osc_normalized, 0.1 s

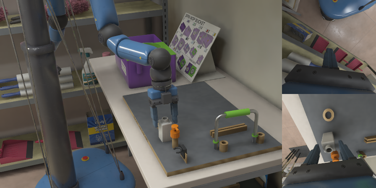R 55 -663 894, -5 -13 -99, 94 -35 0, 62. L 73 431 671, 0 0 -100, -100 -3 0, 0. Base. Camera -602 -1446 1487, 53 74 -43, 80 -60 -6

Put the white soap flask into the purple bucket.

[0.000, 0.000, 0.000, 0.000, 0.000, 0.000, -0.02, 0.000, 0.000, 0.000, 0.000, 0.000, 0.000, 1.00, 0.000, 0.000, 0.000]
